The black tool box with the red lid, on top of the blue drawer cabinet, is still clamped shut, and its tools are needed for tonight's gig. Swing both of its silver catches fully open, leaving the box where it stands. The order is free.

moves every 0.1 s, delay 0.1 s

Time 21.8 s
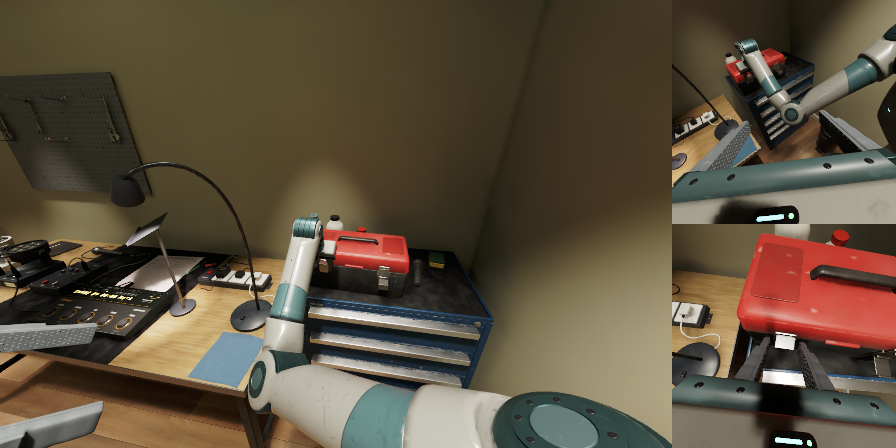C524 R489622427512581557598500479052e472616321 L430564293560554559572497430128e349595224

hold
hold
hold
R501501496e504506500
R500504493e507511498
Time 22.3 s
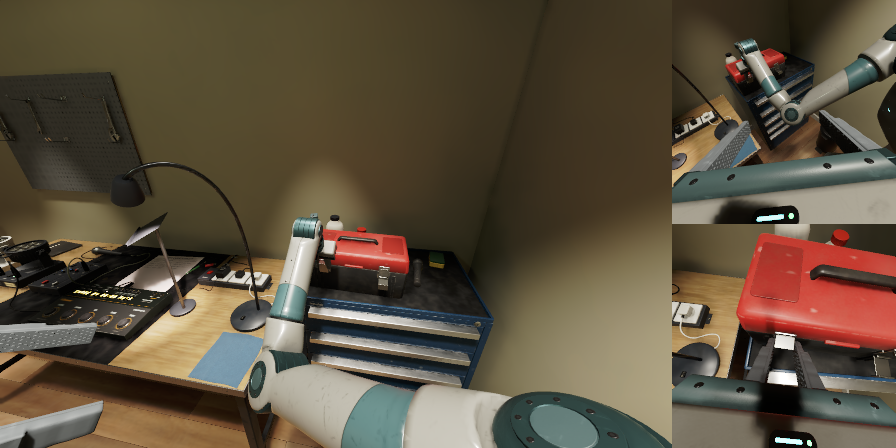C524 R489622427512581557598500479034e472616321 L430564293560554559572497430128e349595224

R499508488e510517496
R498512484e507517492
R498517483e504516488
R498520484e502515486
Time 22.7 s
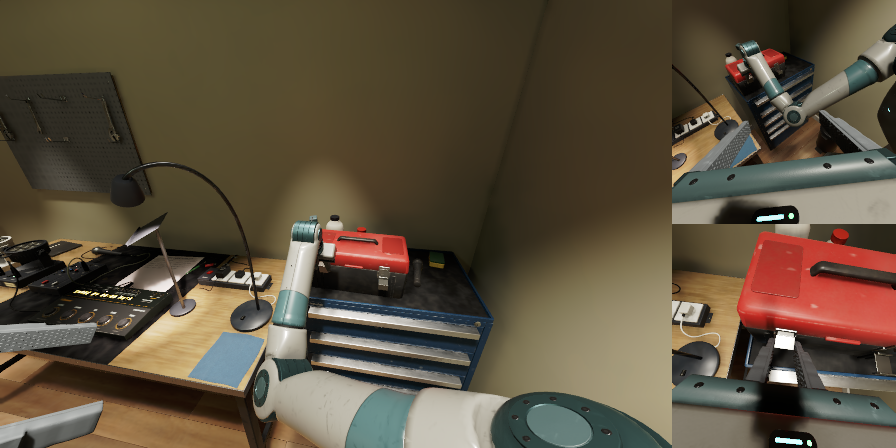C524 R488623424512581558598500479034e474621319 L430564293560554559572497430128e349595224

R498523488e508519488
R499525491e515522492
R500526495e516520495
R501525499
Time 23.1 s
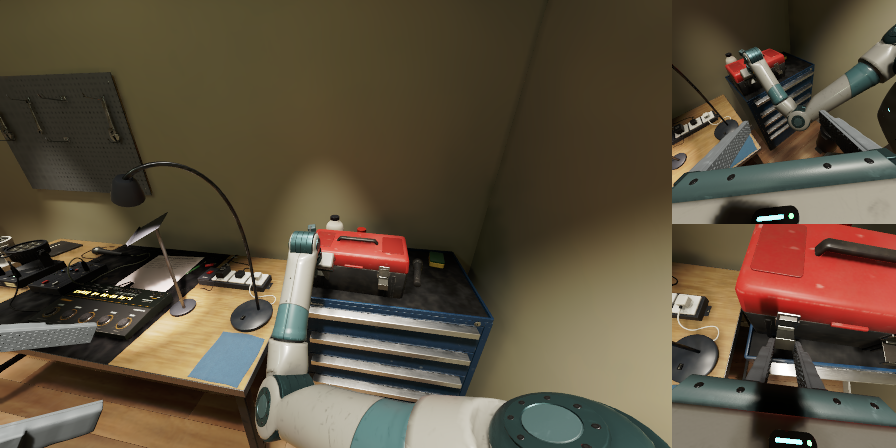C524 R488628421512581558598500479034e476626315 L430563293560554559572497430128e349595224

R501522500
R501517500
R501511499
hold
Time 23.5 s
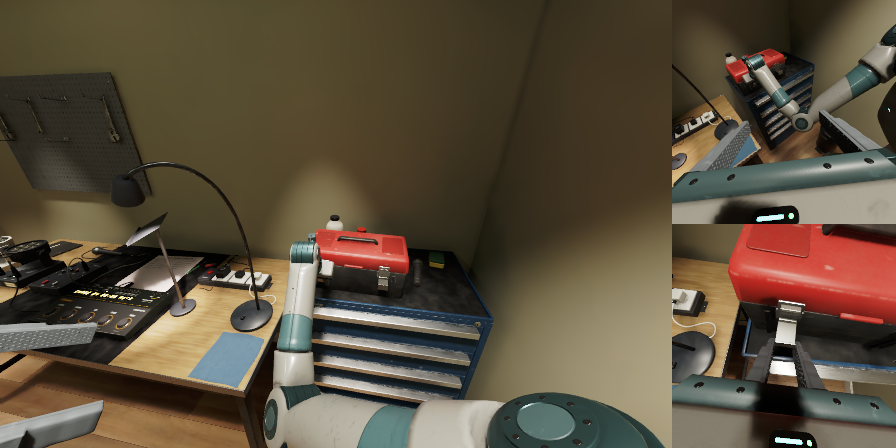C524 R487636420512581558598500479034e479631313 L430564293560554559572497430128e349595224

hold
hold
hold
R501505499498500500520
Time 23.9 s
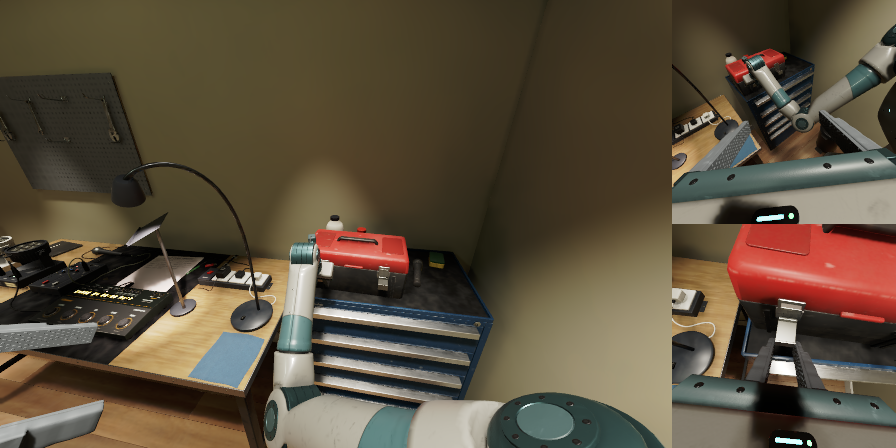C524 R487636420513581558598500479034e480631313 L430564293560554559572497430128e349595225

R501503499
R501500500
R501495499500500501500
R500494492
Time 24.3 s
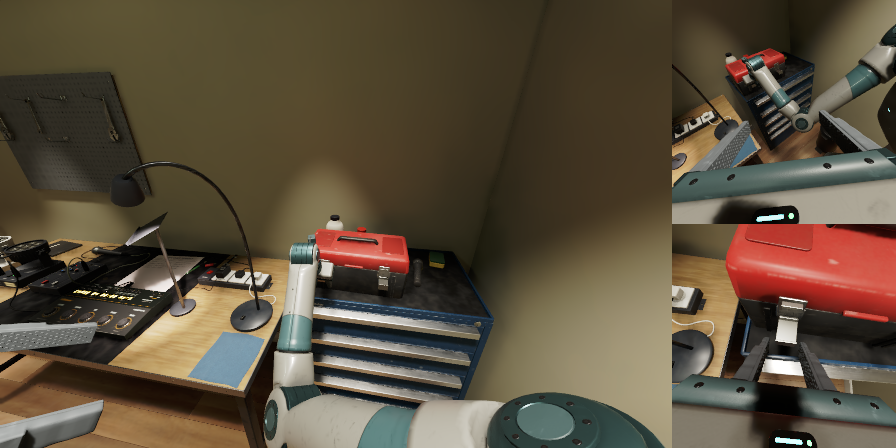C524 R487637420513581557598499479054e480631312 L430564293560554559572497430128e349595224

R499493486500500501515e502504496
R497487480e500504495
R497478477500500500521e502502499
R496468474e496496501
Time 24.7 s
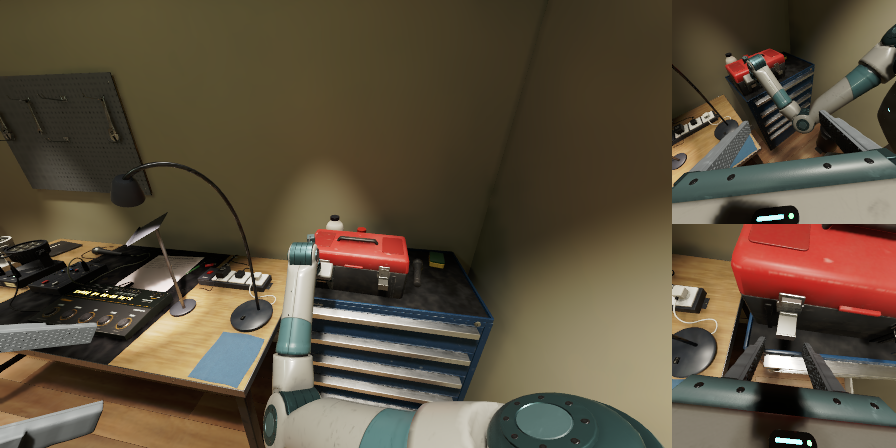C524 R487635417512581557598500479069e479632311 L430564293560554559572497430128e349595224

R496459473500500500522e491489503
R496453472e490485507
R496451473499500500515e491483511
R497454476e491481512
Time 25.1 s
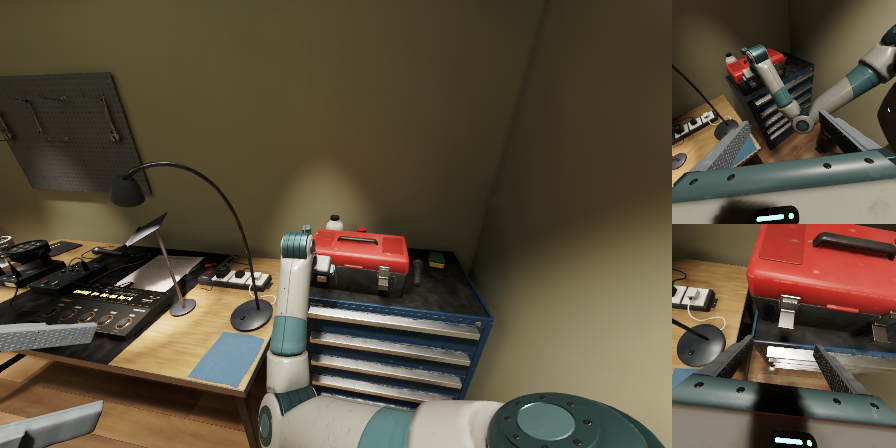C524 R485621407512581557598500479125e477630311 L430564293560554559572497430128e349595224

R498459479e489480511
R499465484e488481508
R499473487e487483503
R500482492500500500500e490488501
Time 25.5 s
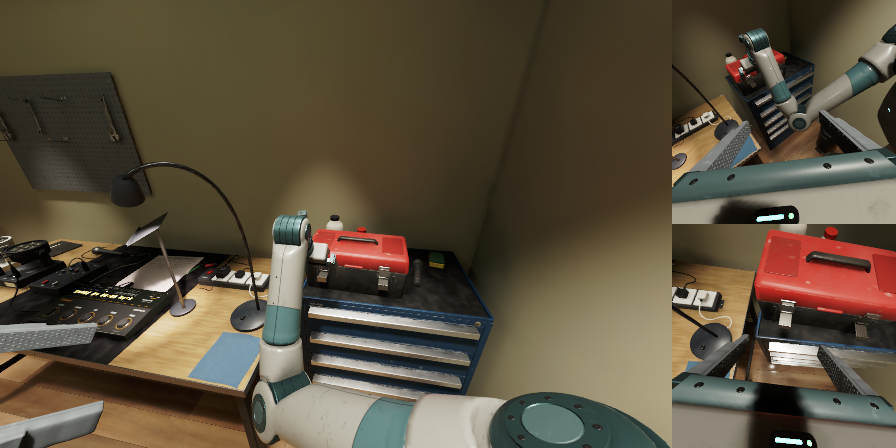C524 R483610401512581557598500479127e474624315 L430564293560554559572497430128e349595224

hold
hold
hold
hold
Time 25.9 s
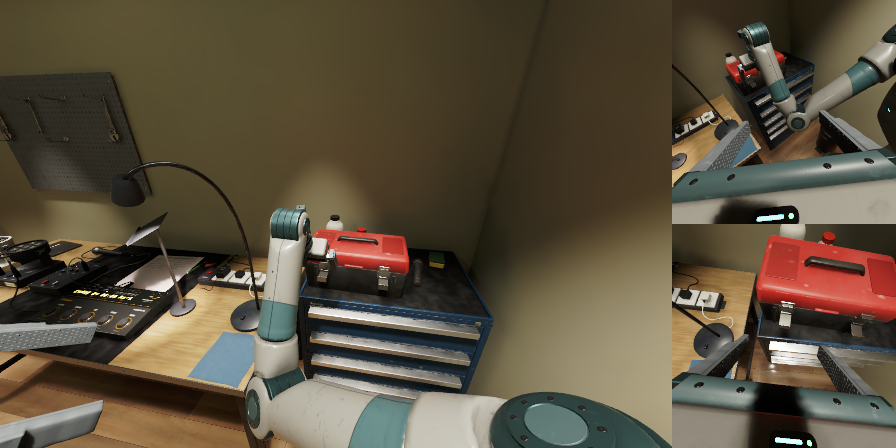C524 R483605399512581557598500479127e472621315 L430563293560554559572497430128e349595224

hold
hold
hold
hold
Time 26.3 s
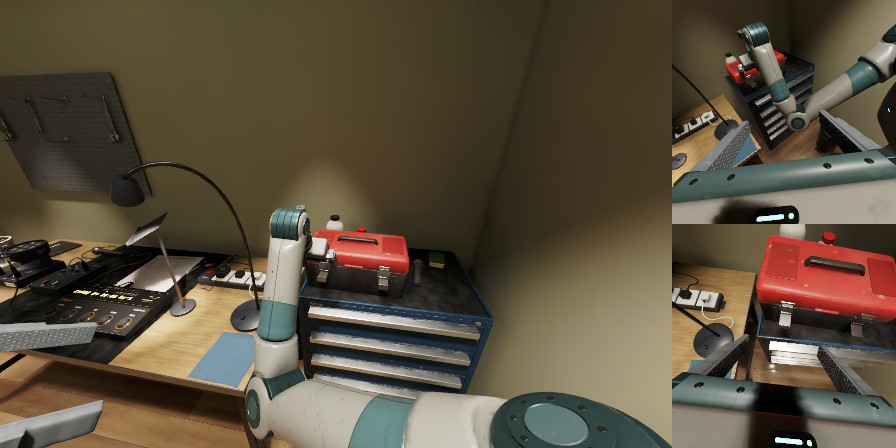C524 R483605399512581557598500479127e472621315 L430563293560554559572497430128e349595224

hold
hold
hold
hold
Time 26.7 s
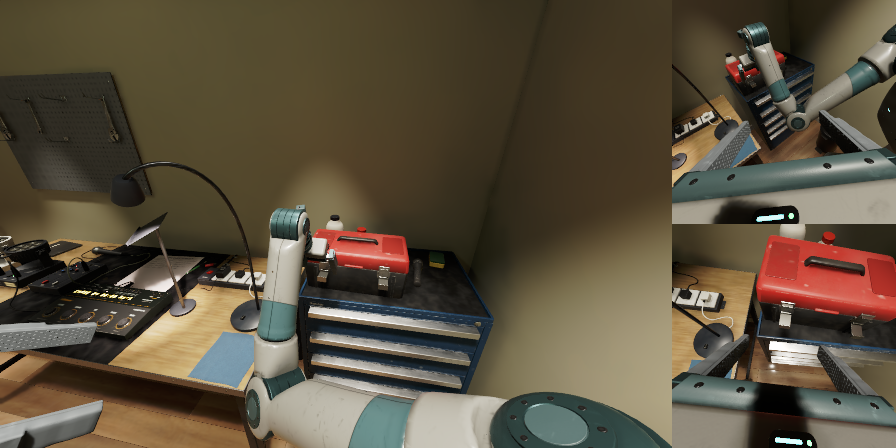C524 R483605399512581557598500479127e472621315 L430563293560554559572497430128e349595224

done
